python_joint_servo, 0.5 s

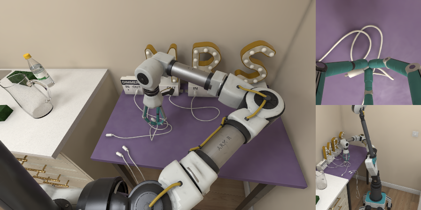R joints 116 56 -89 115 -80 95 69, 485 -181 69, 2 3 -100, -98 17 -1, 3, tips 0 -8 198, 5 3 198, -8 5 199. Torso joints 177. Base. Camera 6 -276 696, 68 11 -72, 2 -99 -13
arm.servo_j([2.021, 0.985, -1.558, 2.001, -1.388, 1.663, 1.202])
arm.gripper.move(0.003)
arm.move_thumb(0.000, -0.008, 0.198)
arm.move_index(0.005, 0.003, 0.198)
arm.move_middle(-0.008, 0.005, 0.199)
torso.move(0.177)
base.move(0.000, 0.000, 0.000)

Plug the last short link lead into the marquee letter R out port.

arm.servo_j([2.022, 1.280, -1.560, 1.929, -1.449, 1.711, 1.211])
arm.gripper.move(0.000)
arm.move_thumb(0.000, -0.002, 0.197)
arm.move_index(-0.001, 0.000, 0.196)
arm.move_middle(0.000, 0.000, 0.196)
